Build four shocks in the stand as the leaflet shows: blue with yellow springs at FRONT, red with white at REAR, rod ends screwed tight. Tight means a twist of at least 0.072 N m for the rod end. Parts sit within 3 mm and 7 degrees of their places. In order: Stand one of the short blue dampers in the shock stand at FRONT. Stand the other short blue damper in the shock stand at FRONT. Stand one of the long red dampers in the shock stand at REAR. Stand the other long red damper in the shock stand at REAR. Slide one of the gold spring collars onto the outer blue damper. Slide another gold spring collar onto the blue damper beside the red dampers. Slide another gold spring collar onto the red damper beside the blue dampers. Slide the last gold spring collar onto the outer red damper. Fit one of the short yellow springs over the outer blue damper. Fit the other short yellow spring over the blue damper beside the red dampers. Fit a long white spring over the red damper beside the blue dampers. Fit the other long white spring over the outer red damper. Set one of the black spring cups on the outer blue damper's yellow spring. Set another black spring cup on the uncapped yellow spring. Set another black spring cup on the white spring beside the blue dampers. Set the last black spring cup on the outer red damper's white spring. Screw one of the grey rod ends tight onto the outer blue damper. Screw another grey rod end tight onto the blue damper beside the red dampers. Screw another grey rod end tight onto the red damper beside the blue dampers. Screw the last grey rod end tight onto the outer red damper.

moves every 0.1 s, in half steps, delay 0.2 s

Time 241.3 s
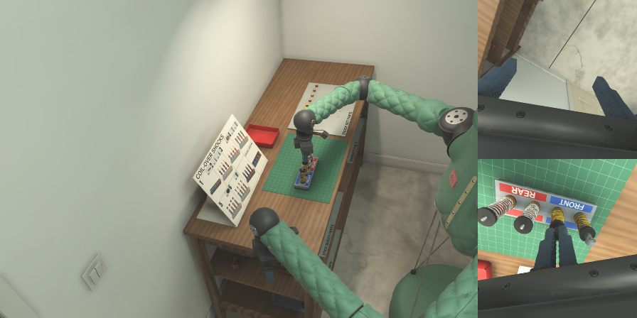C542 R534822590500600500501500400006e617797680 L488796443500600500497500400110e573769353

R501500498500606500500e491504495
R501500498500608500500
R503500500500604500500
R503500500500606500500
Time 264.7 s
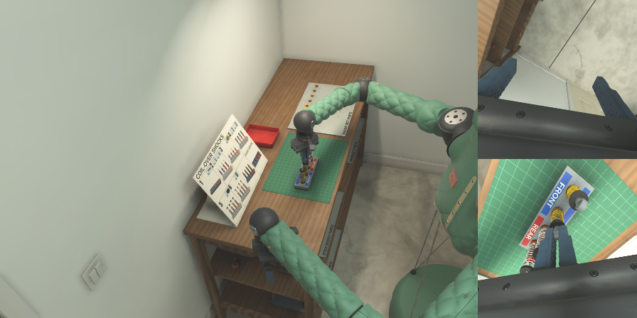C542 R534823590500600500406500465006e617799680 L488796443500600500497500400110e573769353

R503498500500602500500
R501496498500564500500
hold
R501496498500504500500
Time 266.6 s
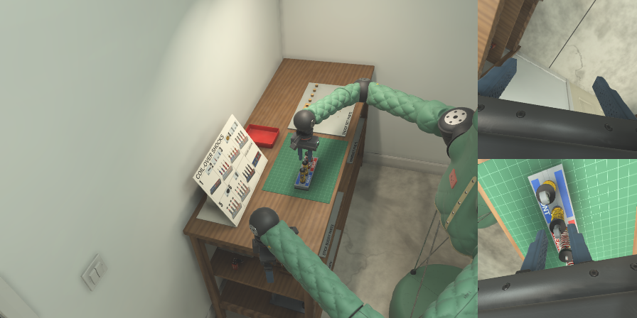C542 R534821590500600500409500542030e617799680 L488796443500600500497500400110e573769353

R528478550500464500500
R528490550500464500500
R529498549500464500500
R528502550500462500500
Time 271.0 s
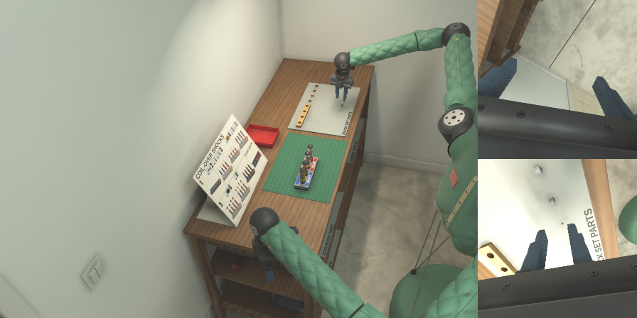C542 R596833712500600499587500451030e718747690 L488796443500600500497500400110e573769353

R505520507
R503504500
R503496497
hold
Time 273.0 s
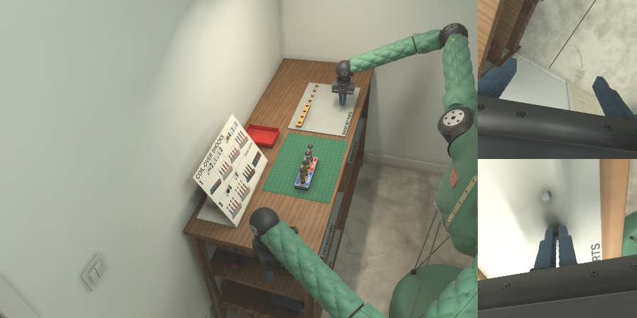C542 R599846717500600500593500462006e716748691 L488796443500600500497500400110e573769353

R491458477500504500500
R483462462500508500500
R477470454500510500500
R475478449500510500500
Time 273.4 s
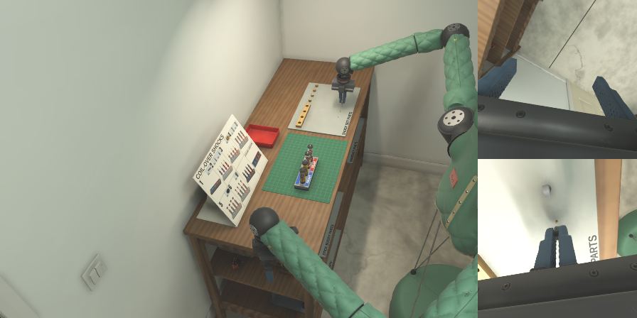C542 R598841715500600500592500461006e717748690 L489796443500600500497500400110e573769353

R470480440500512500500
R468478430500514500500
R463476421500516500500
R458476411500518500500
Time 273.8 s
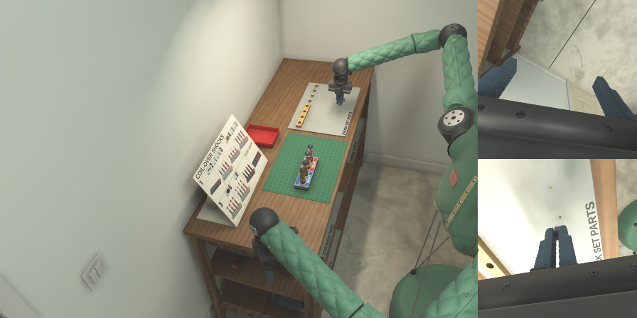C542 R592836704500600500588500453006e714749691 L488796443500600500497500400110e573769353

R453474407500518500500e448538518
R453474407499518502500e440544517
R455474409499518502500
R455474409500518500500
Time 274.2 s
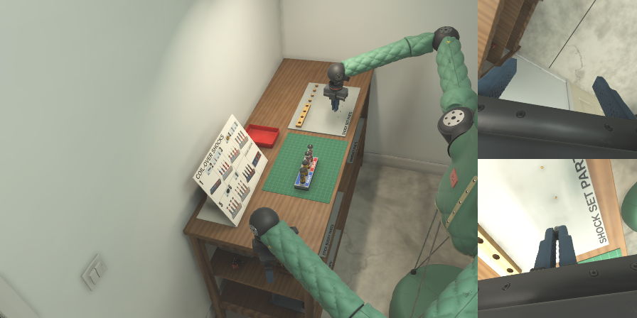C542 R582831685500600500582500442006e707754694 L488796443500600500497500400110e573769353

R455474409500518500500
R454474406500520500500
R456474407500520500500
R455476409499518502500
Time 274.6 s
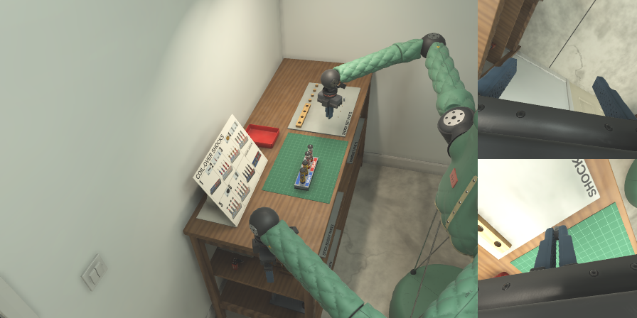C542 R571826665500600501572500431006e694761696 L488796443500600500497500400110e573769353

R455474409497518500500
R456474410498518499500
R454474406500518500500
R454474406500518500500e382554484
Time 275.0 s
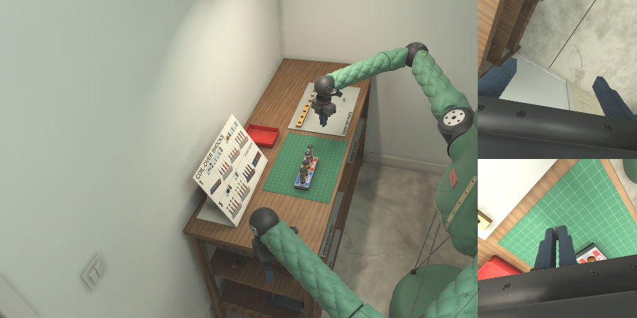C542 R562822648500600500563500422006e677772698 L488796443500600500497500400110e573769353

R456476407500518500500e382546478
R456476410500518500500e387546475
R461478422500516500500e400542472
R468480436500514500500e411530471
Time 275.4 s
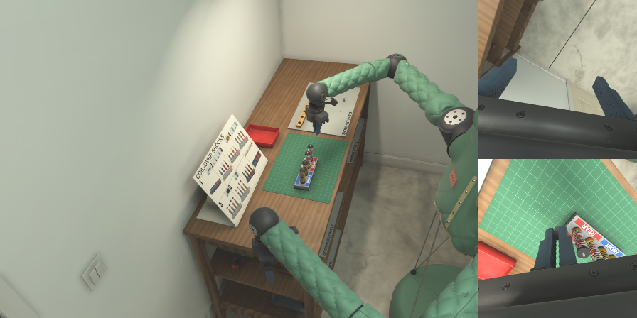C542 R552817628500600500551500414006e654782695 L488796443500600500497500400110e573769353

R476484448500510500500
R481488455500508500500
R483490459499508502500
R484496460500508503500
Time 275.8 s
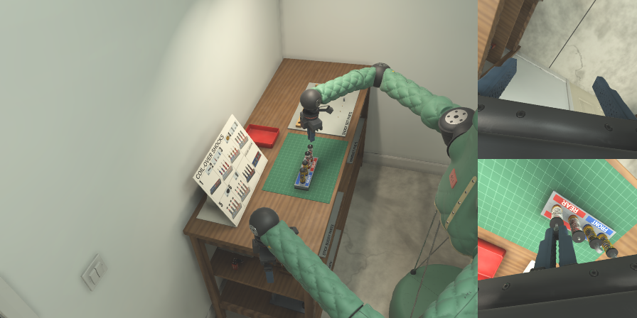C542 R543813611501600500540500409006e637788690 L488796443500600500497500400110e573769353

R486504467502506501500
R488508474500504500500
R495506485
R500500494500502500500
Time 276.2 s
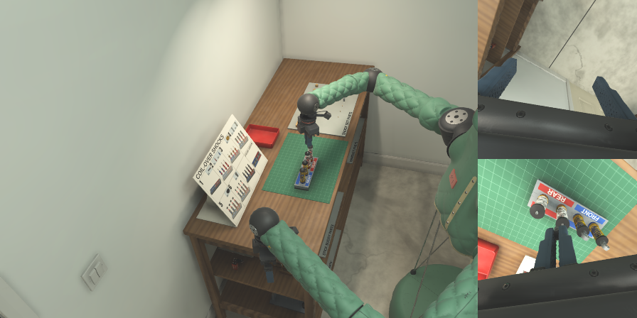C542 R539813603500600500535500406006e628791686 L488796443500600500497500400110e573769353

hold
hold
R504508498
R504518498
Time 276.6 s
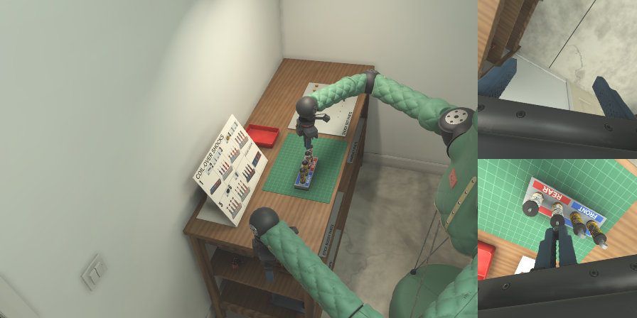C542 R538814601500600500534500406006e626792685 L489796443500600500497500400110e573769353

R504516498
R503510497
R501508498
R501506498
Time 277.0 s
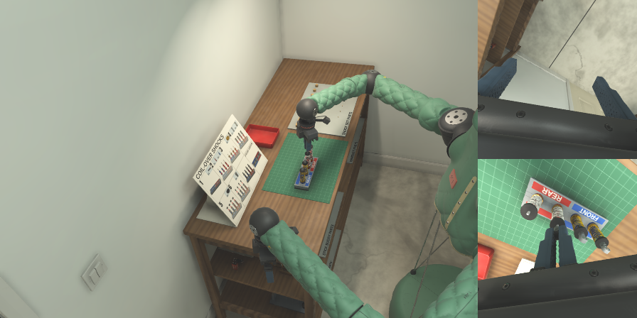C542 R538817601500600500534500406006e627793685 L488796443500600500497500400110e573769353

R503502497
hold
hold
hold
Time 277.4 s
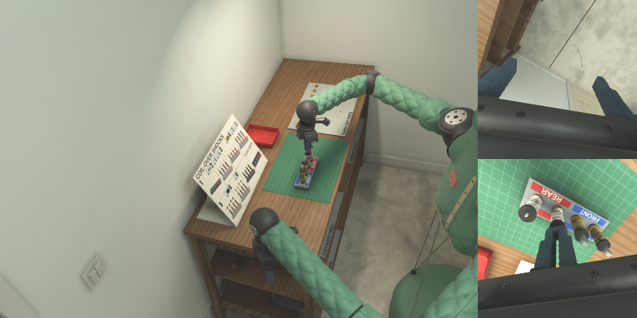C542 R538819601500600500534500406006e627794685 L488796443500600500497500400110e573769353

R501500498500544500500
R501500498500590500500
R503500500500606500500
R503500500500606500500e491502495
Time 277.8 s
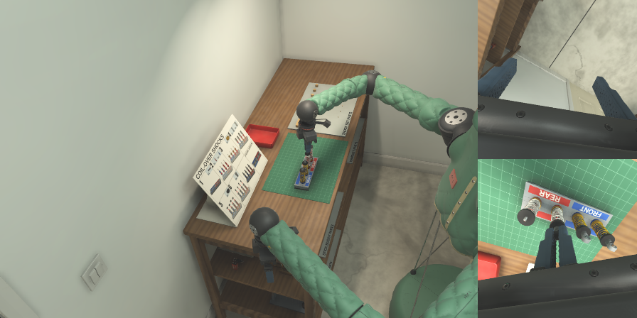C542 R538819601500600500511500401006e627794685 L488796443500600500497500400110e573769353

R503500497500608500500
R503500497500606500500
R503500500500606500500
R503500500498606499500
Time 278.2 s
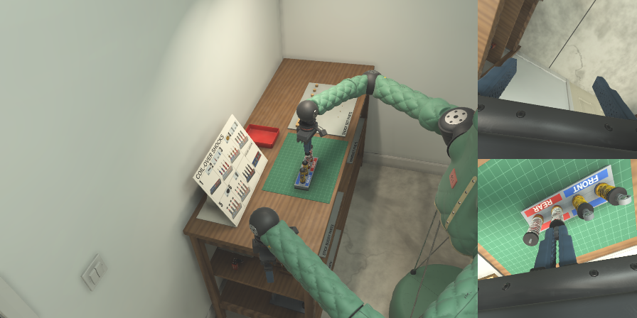C542 R538819601499600500436500423006e627794685 L489796443500600500497500400110e573769353

R503500497500606497500
R503500497501604498500e487504494
R503500497500604500500
R504500498500600500500
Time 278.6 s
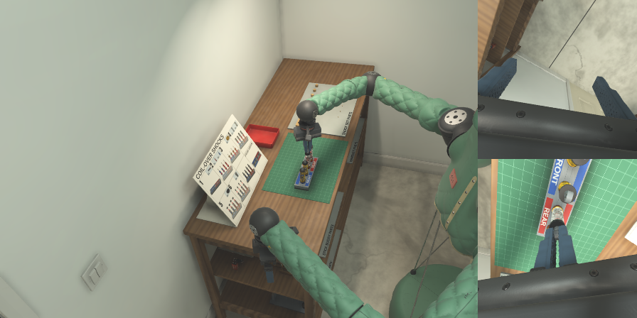C542 R538819601500600500400500492006e627795685 L488796443500600500497500400110e573769353

R504500498500560500500
R503500497500522500500
hold
hold
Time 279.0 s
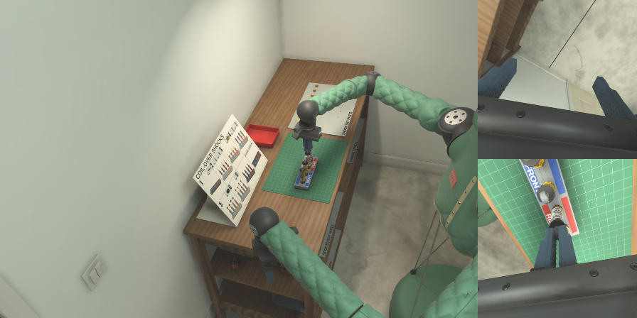C542 R538819601499600500412499547006e627795685 L488796443500600500497500400110e573769353

R501500498498500499516
hold
R504498498
hold
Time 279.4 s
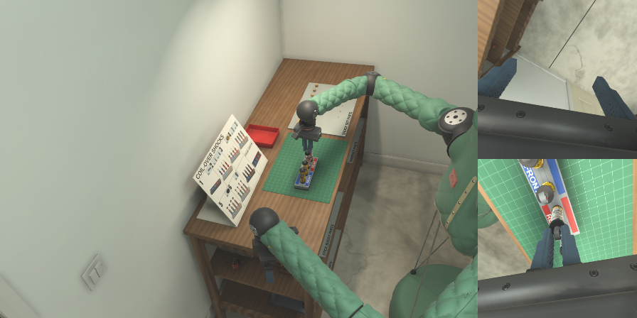C542 R538819601500600500412500548021e627795685 L488796443500600500497500400110e573769353

R503496497500492500500
R501496498500454500500
R501496498502412501500
R501496498502392501500
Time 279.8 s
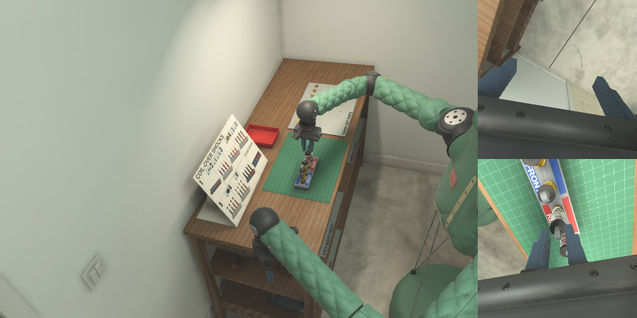C542 R538819601500600499409500542022e627795685 L489796443500600500497500400110e573769353

R503496497500392500500e488498495
R503496497500390500500
R501496498500392500500
R501496498500392500500
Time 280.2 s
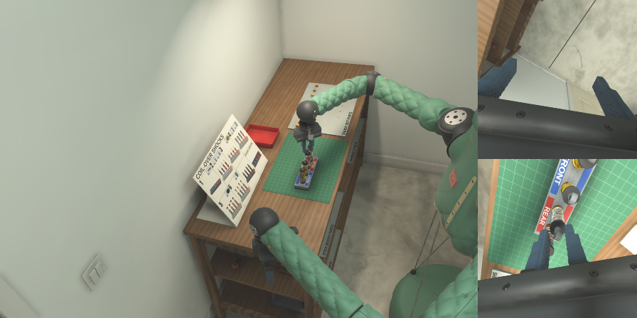C542 R538819601500600500403500474022e627794685 L488796443500600500497500400110e573769353

R501498498500390500500
R503498497502390501500
R503496497502390501500e491500495
R503496500500392500500
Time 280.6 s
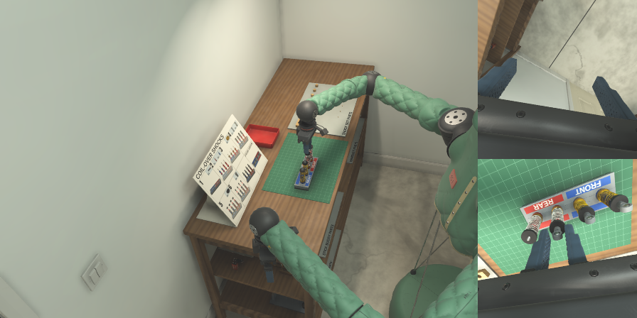C542 R538819601500600500464500407022e627794685 L488796443500600500497500400110e573769353

R503496500500392500500
R501498498500392500500
R501496498500392500500
R503496497502390501500e488500495
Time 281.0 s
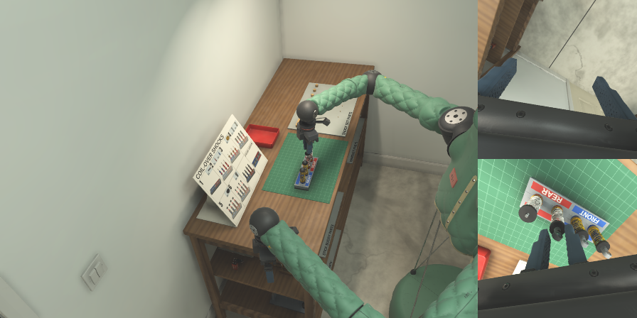C542 R538819601500600500545500411022e628794685 L489796443500600500497500400110e573769353

R503496497502390501500
R501496498500392500500
R501496498500390500500
R503496500502392501500
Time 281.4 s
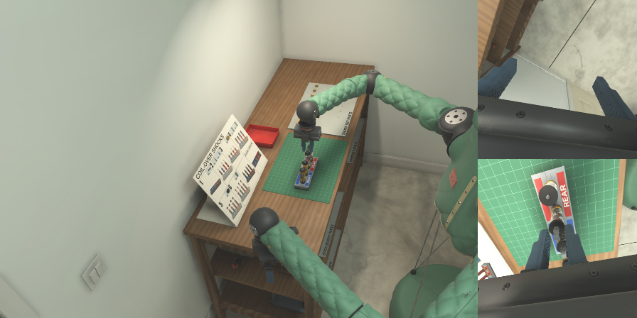C542 R538819601500600500596500474022e627793685 L488796443500600500497500400110e573769353

R504496498502392501500e490496497
R503496497500392500500
R501496498500390500500
R501496498500394500500
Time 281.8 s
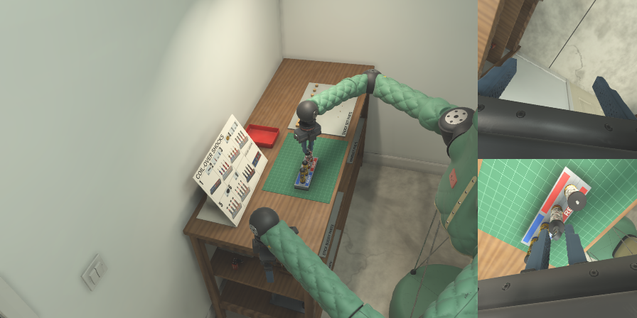C542 R538819601500600500584500554022e628792686 L488796443500600500497500400110e573769353

R501496498500392500500
R503496497500390500500
R503498497500390500500e491502495
R501498498500392500500
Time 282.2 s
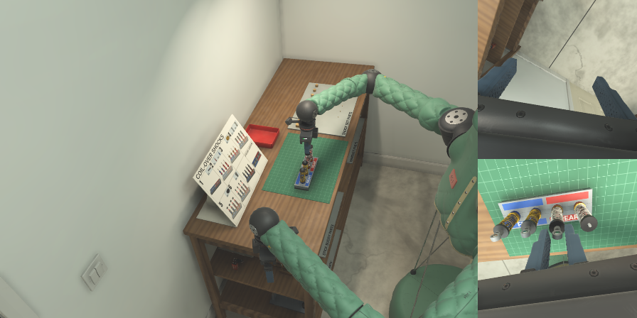C542 R538819601500600500516500599022e627792686 L488796443500600500497500400110e573769353

R503496500500400500500
R504496498499436502500
hold
R501496498
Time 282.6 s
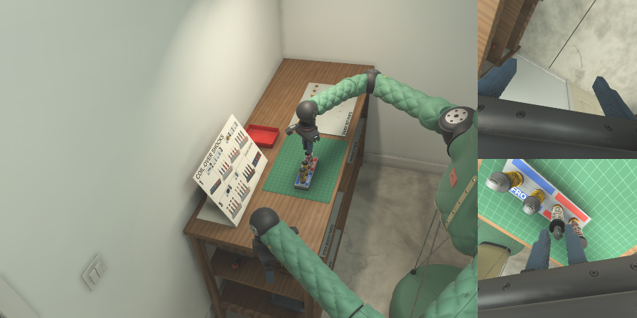C542 R538819601501600500444500583022e627792686 L489796443500600500497500400110e573769353

R501496498502500501478
hold
hold
hold
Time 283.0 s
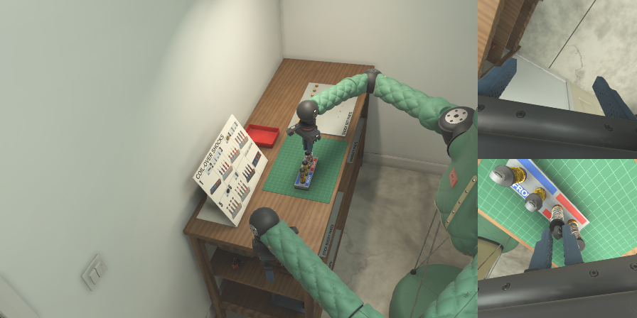C542 R538819601500600500440500580007e628792686 L488796443500600500497500400110e573769353

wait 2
R501496498500546500500
R501496498500594500500
R503496497500608500500e488504495
R503496497500608500500
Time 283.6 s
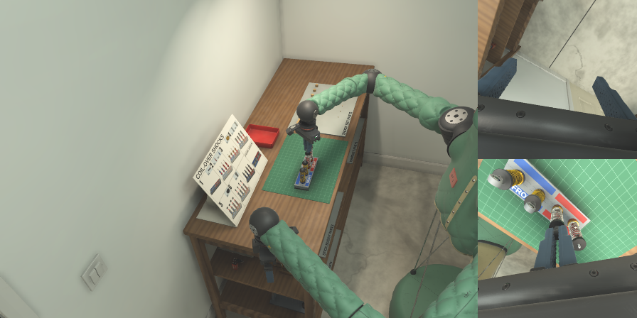C542 R538819601500600500453500588006e628792686 L488796443500600500497500400110e573769353

R501496498500608500500
R501498498500608500500
R503498497500610500500e488502495
R503496497500608500500
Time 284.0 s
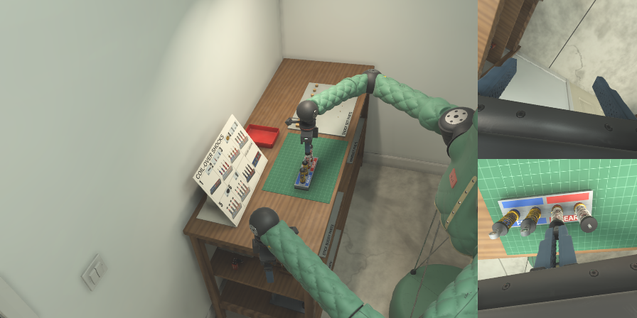C542 R538819601500600500523500597006e627792686 L488796443500600500497500400110e573769353

R501496498500610500500
R501496498500610500500
R503496500500610500500
R504496498500610500500
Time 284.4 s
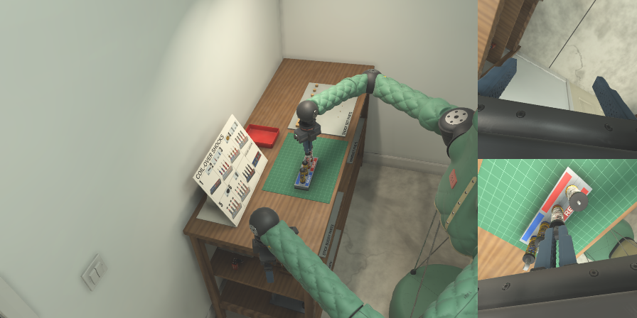C542 R538819601500600500592500539006e627792686 L488796443500600500497500400110e573769353

R503496497500606500500
R501496498500608500500e488506492
R501496498500608500500
R503498497500608500500
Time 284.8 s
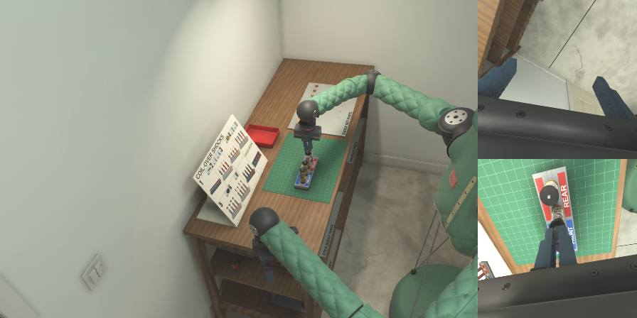C542 R538819601500600500590500457006e627794686 L488796443500600500497500400110e573769353

R503498497500608500500e488504495
R501496498500608500500
R501496498498608499500
R503496500498608499500
